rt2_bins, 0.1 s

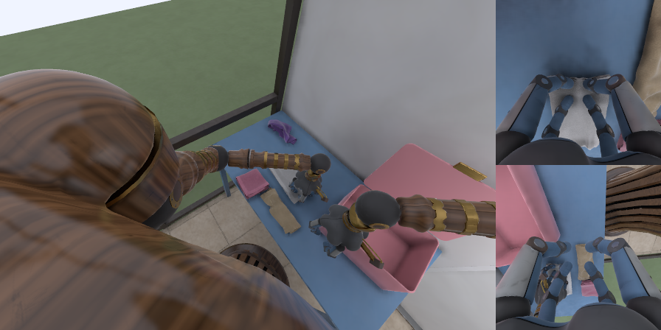R 354 -122 1019, 0 0 -100, -29 96 0, 44, tips 0 -32 179, 32 0 179, 0 32 178, -32 0 179. L 558 24 813, 0 0 -100, -95 -30 0, 35, tips 0 26 179, 27 1 179, 0 -28 179, -26 0 179. Base. Head 35 58. Camera 92 39 1684, 43 31 -85, 57 -82 0

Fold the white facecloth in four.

0 128 128 128 128 128 128 197 128 128 128 128 128 128 128 128 128 128 128 128 128 128 128 128 128 128 219 128 127 128 127 128 128 128 129 128 129 128 128 128 128 128 128 128
